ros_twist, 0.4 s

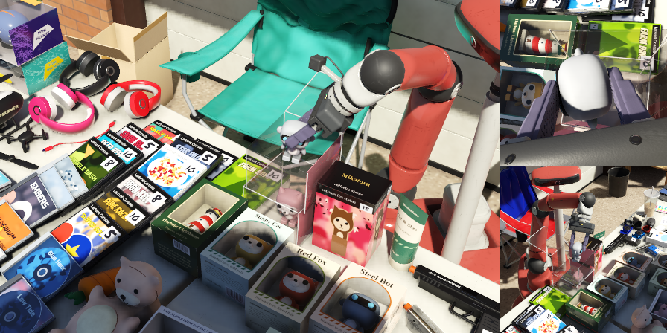R 387 201 998, 59 -31 -75, -46 -89 0, 49. Camera 648 1192 1756, -13 -76 -64, -99 17 0

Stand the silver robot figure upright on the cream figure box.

twist: {linear: {x: 0.021, y: 0.092, z: 0.132}, angular: {x: -0.10, y: -0.31, z: 0.56}}
gripper: {position: 0.044}
